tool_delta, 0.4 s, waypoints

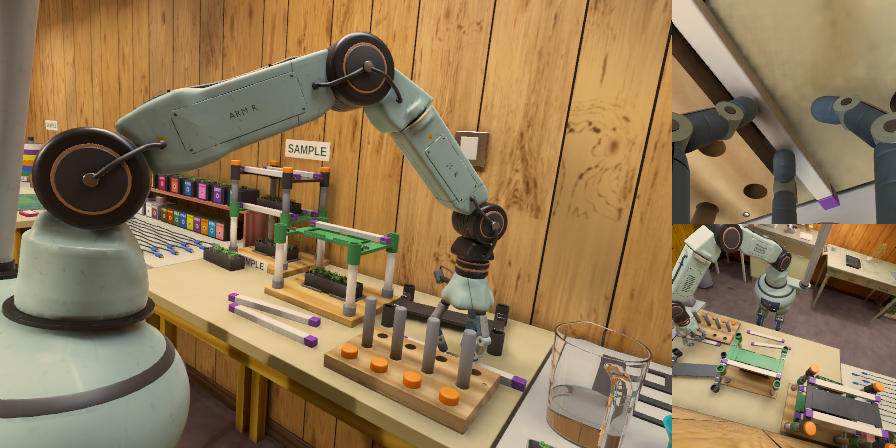R 269 370 744, 0 100 0, 99 0 -11, 44, tips 0 -30 146, 26 15 147, -26 15 146. Base. Camera 401, 1 19 98, 100 -8 0

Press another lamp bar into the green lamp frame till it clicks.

R524493502500500500501t500500500i500500500m499500501 B500500500
